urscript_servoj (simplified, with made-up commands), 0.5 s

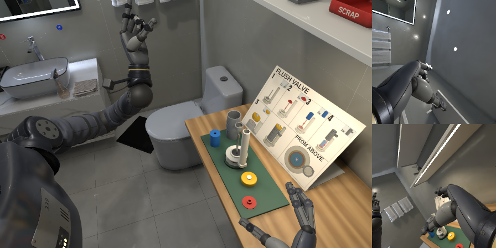R joints 59 58 -64 102 8 26 137, 551 -106 349, -13 99 -5, 89 14 43, 96, tips 15 -12 123, 21 106 124, 4 106 125, -13 107 122, -28 104 102. L joints 33 47 -13 132 107 72 -15, 412 370 603, 52 -1 85, 35 -91 -23, 72, tips 15 12 123, 16 -105 124, 6 -43 75, -10 -40 67, -21 -39 60. Torso joints 742. Camera 354 -308 819, 16 71 -68, 96 -28 -7
right: servoj([1.0312, 1.0124, -1.1111, 1.7752, 0.1479, 0.4470, 2.3879])
right: rq_move(0)
right: set_thumb([0.015, -0.012, 0.123])
right: set_index([0.021, 0.106, 0.124])
right: set_middle([0.004, 0.106, 0.125])
right: set_ring([-0.013, 0.107, 0.122])
right: set_little([-0.028, 0.104, 0.102])
left: servoj([0.5704, 0.8190, -0.2247, 2.3124, 1.8748, 1.2521, -0.2600])
left: rq_move(64)
left: set_thumb([0.015, 0.012, 0.123])
left: set_index([0.016, -0.105, 0.124])
left: set_middle([0.006, -0.043, 0.075])
left: set_ring([-0.010, -0.040, 0.067])
left: set_little([-0.021, -0.039, 0.060])
set_torso([0.742])

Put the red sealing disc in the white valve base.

right: servoj([1.0317, 1.0117, -1.1115, 1.7731, 0.1478, 0.4484, 2.3890])
left: servoj([0.5540, 1.0607, -0.3779, 2.2301, 1.7739, 0.8360, 0.4368])
left: set_index([0.016, -0.106, 0.124])
left: set_ring([-0.010, -0.040, 0.066])
